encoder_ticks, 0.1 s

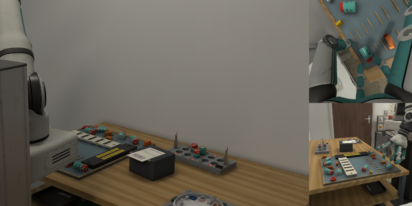R joints -51 34 116 -59 28 -67, 469 345 73, 46 -8 -88, -87 14 -47, 62, tips 0 -39 146, 112 -36 129, 23 31 147, -23 32 147, -113 -36 129. Torso joints 739. Base. Camera -782 -792 644, 87 43 -26, 45 -89 4
1467,2433,3369,1375,2370,1285,62,0,-39,146,112,-36,129,23,31,147,-23,32,147,-113,-36,129,739,0,0,2048

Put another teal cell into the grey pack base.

1469,2453,3371,1331,2352,1328,62,0,-39,146,112,-36,130,23,31,147,-23,32,147,-113,-36,129,739,0,0,2048
